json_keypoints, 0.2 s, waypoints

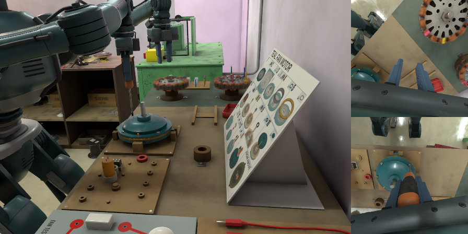R 333 105 191, 0 0 -100, -27 96 0, 29. L 407 349 196, 0 0 -100, 82 58 0, 30. Base. Camera 616 -747 386, -15 92 -36, 99 14 -5
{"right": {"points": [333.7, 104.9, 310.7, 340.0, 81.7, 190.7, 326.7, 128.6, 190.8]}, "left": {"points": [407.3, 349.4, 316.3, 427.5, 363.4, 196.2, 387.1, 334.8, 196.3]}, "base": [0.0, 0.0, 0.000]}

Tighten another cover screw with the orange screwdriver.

{"right": {"points": [333.7, 105.1, 307.2, 338.4, 96.6, 187.2, 328.3, 113.8, 187.2]}, "left": {"points": [407.1, 349.2, 316.4, 427.3, 363.5, 196.4, 386.9, 334.8, 196.4]}}
